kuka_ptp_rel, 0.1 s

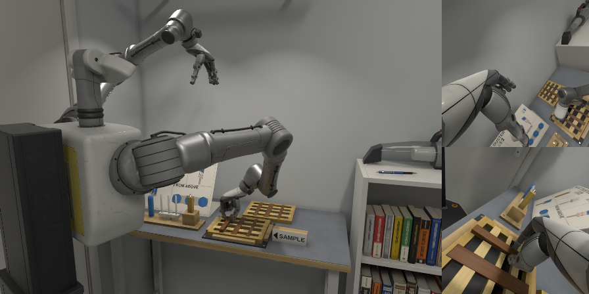R joints 92 31 -130 72 2 44 64, 618 -12 37, -2 3 -100, -36 93 3, 3, tips 16 37 134, 17 64 135, 7 48 68, -11 46 60. L joints 120 54 -62 103 94 -101 77, 570 71 611, 0 0 -100, -100 0 0, 104, tips 9 10 133, 25 -112 135, 6 -113 135, -11 -113 131. Torso joints 695. Base. Camera -347 -800 602, 74 64 -20, 65 -76 -1

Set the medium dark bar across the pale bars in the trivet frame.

R: PTP_REL {A1 -0.68, A2 -0.48, A3 0.38, A4 -1.34, A5 -0.95, A6 0.96, A7 0.99}
R: GRIP(0.0)
L: PTP_REL {A1 -0.14, A2 0.07, A3 -0.03, A4 0.32, A5 -0.06, A6 0.11, A7 0.20}
SET_torso({t1 1.9})
